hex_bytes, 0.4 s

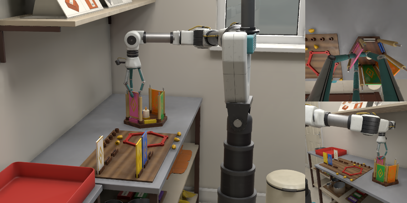R -105 627 2392, 0 100 0, 69 0 72, 9, tips 0 -7 200, 11 7 200, -11 6 200. Base. Camera 793, 0 27 96, 100 1 0

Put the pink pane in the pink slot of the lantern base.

7FC80785E8188157FFFFF800800800800800800800800800800800800
